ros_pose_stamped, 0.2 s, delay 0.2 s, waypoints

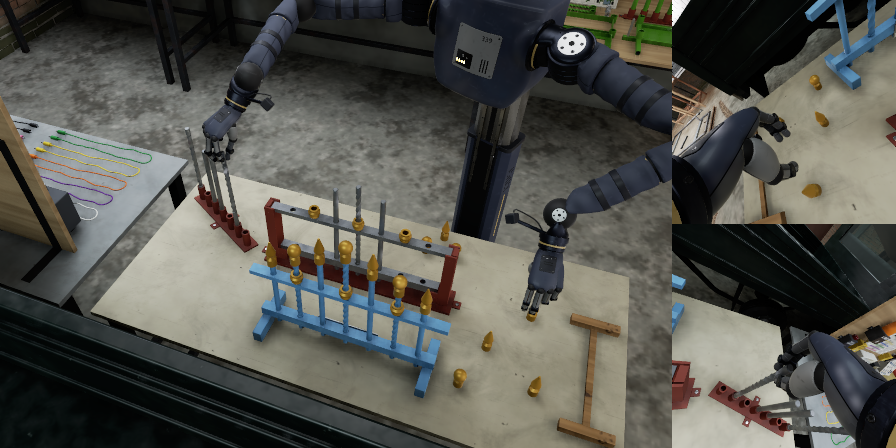R 683 -380 309, 8 -1 -100, 99 -8 8, 4, tips 15 37 124, 24 55 125, 6 58 125, -10 42 56, -22 42 51. L 420 419 143, 0 0 -100, -91 -42 0, 40, tips 15 -19 124, 24 -74 125, 6 -74 125, -10 -40 66, -21 -39 59. Base. Camera 1343 652 1252, -51 -48 -71, -68 73 -1
right_pose: {position: {x: 0.6832, y: -0.3799, z: 0.3090}, orientation: {x: 0.734, y: 0.677, z: 0.029, w: 0.031}}
right_gripper: {position: 0.0044}
right_thumb: {thumb_x: 0.0149, thumb_y: 0.0374, thumb_z: 0.1240}
right_index: {index_x: 0.0239, index_y: 0.0553, index_z: 0.1253}
right_middle: {middle_x: 0.0058, middle_y: 0.0584, middle_z: 0.1248}
right_ring: {ring_x: -0.0104, ring_y: 0.0424, ring_z: 0.0558}
right_little: {little_x: -0.0221, little_y: 0.0421, little_z: 0.0506}
left_pose: {position: {x: 0.4199, y: 0.4191, z: 0.1430}, orientation: {x: 0.841, y: -0.540, z: 0.000, w: 0.003}}
left_gripper: {position: 0.0403}
left_thumb: {thumb_x: 0.0148, thumb_y: -0.0191, thumb_z: 0.1244}
left_index: {index_x: 0.0238, index_y: -0.0744, index_z: 0.1254}
left_middle: {middle_x: 0.0063, middle_y: -0.0743, middle_z: 0.1255}
left_ring: {ring_x: -0.0096, ring_y: -0.0398, ring_z: 0.0663}
left_little: {little_x: -0.0211, little_y: -0.0394, little_z: 0.0594}
base: {forward: 0.0000, left: 0.0000, turn_left: 0.000}

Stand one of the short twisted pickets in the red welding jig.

right_pose: {position: {x: 0.6756, y: -0.3729, z: 0.3530}, orientation: {x: 0.732, y: 0.680, z: 0.030, w: 0.034}}
right_gripper: {position: 0.0000}
right_thumb: {thumb_x: 0.0163, thumb_y: 0.0498, thumb_z: 0.1199}
right_index: {index_x: 0.0228, index_y: 0.0495, index_z: 0.1226}
right_middle: {middle_x: 0.0054, middle_y: 0.0523, middle_z: 0.1220}
right_ring: {ring_x: -0.0107, ring_y: 0.0426, ring_z: 0.0557}
right_little: {little_x: -0.0216, little_y: 0.0421, little_z: 0.0505}
left_pose: {position: {x: 0.4191, y: 0.4193, z: 0.1433}, orientation: {x: 0.841, y: -0.540, z: 0.000, w: 0.003}}
left_thumb: {thumb_x: 0.0148, thumb_y: -0.0189, thumb_z: 0.1244}
left_index: {index_x: 0.0237, index_y: -0.0738, index_z: 0.1254}
left_middle: {middle_x: 0.0062, middle_y: -0.0737, middle_z: 0.1254}
left_ring: {ring_x: -0.0097, ring_y: -0.0398, ring_z: 0.0664}
left_little: {little_x: -0.0209, little_y: -0.0395, little_z: 0.0594}
base: {forward: 0.0000, left: 0.0000, turn_left: 0.001}
